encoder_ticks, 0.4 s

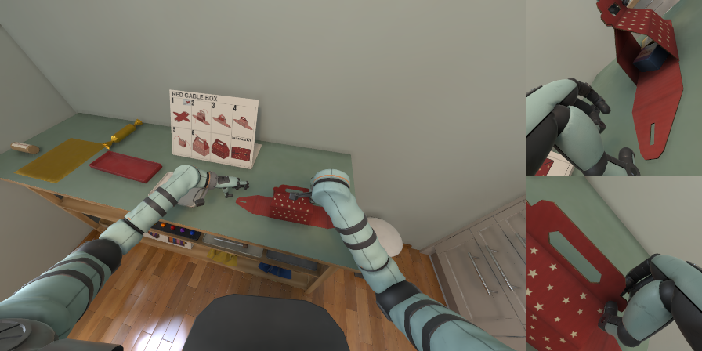R joints 28 14 -25 117 45 -130 88, 462 -125 109, 0 0 -100, 99 -15 0, 0, tips 15 33 90, 16 45 91, 5 38 53. L joints 32 36 -28 83 105 -62 -39, 513 134 39, 12 -32 -94, -34 87 -34, 31, tips 13 -10 91, 13 -69 91, 5 -37 62. Torso joints 289. Base. Head 4 44. Camera 115 7 596, 66 6 -75, 8 -100 -1
2366,2204,1769,3385,2561,570,3048,0,15,33,90,16,45,91,5,38,53,2413,2462,1733,2995,3247,1340,1600,31,13,-10,91,13,-69,91,5,-37,62,289,0,0,2048,2098,2544

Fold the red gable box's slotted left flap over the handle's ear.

2359,2216,1755,3374,2545,603,3043,0,15,38,88,17,39,87,5,38,54,2415,2462,1732,2995,3244,1341,1602,31,12,-9,91,13,-69,91,5,-37,62,289,0,0,2048,2098,2544
